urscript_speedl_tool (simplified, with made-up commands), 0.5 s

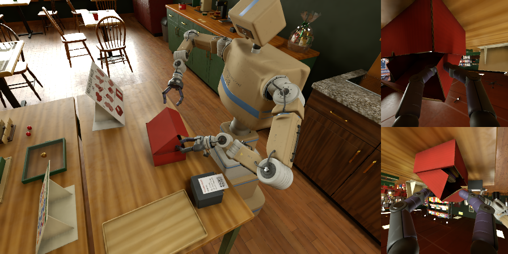R -96 657 961, -18 58 -80, 98 4 -20, 59, tips 0 -38 146, 0 37 147. L -45 714 671, -89 40 22, -24 0 -97, 0, tips 0 5 145, 0 -10 147. Base. Camera 825, 1 66 75, 100 -2 0

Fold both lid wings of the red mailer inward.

right: speedl(in_tool([-0.156, 0.027, 0.115, -0.57, 0.53, -0.63]), a=5)
right: rq_move(135)
right: set_thumb([0.000, 0.000, 0.000])
right: set_index([0.000, 0.000, 0.000])
left: speedl(in_tool([-0.001, 0.002, 0.000, 0.00, 0.00, 0.00]), a=5)
left: rq_move(255)
left: set_thumb([0.000, 0.000, 0.000])
left: set_index([0.000, 0.000, 0.000])
set_base([0.000, 0.000, 0.000])
